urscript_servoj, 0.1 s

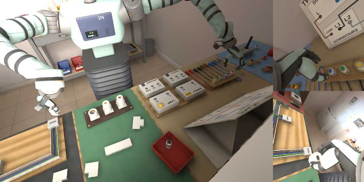R joints 98 50 -98 82 155 -137 -131, 491 -252 162, 0 0 -100, -63 -78 0, 28, tips 14 18 104, 18 58 105, 3 59 105. L joints 72 100 -101 81 89 -30 57, 451 653 105, 0 -1 -100, -81 -59 0, 44, tips 12 -11 105, 17 -67 105, 3 -68 105. Torso joints 265. Base. Camera 946 19 584, -71 13 -69, 27 96 -9
servoj([1.7183, 0.8649, -1.7165, 1.4232, 2.7028, -2.3918, -2.2869]) # right
rq_move(167) # right
set_thumb([0.014, 0.018, 0.104]) # right
set_index([0.018, 0.058, 0.105]) # right
set_middle([0.003, 0.059, 0.105]) # right
servoj([1.2545, 1.7443, -1.7682, 1.4056, 1.5541, -0.5298, 0.9899]) # left
rq_move(115) # left
set_thumb([0.012, -0.011, 0.105]) # left
set_index([0.017, -0.067, 0.105]) # left
set_middle([0.003, -0.068, 0.105]) # left
set_torso([0.265])
set_base([0.000, 0.000, 0.0000])

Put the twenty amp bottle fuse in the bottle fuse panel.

rq_move(215) # right
set_thumb([0.014, 0.038, 0.098]) # right
set_index([0.017, 0.047, 0.102]) # right
set_middle([0.004, 0.052, 0.102]) # right
rq_move(116) # left
set_index([0.017, -0.068, 0.105]) # left
set_middle([0.003, -0.067, 0.105]) # left
set_base([0.000, 0.000, -0.0002])
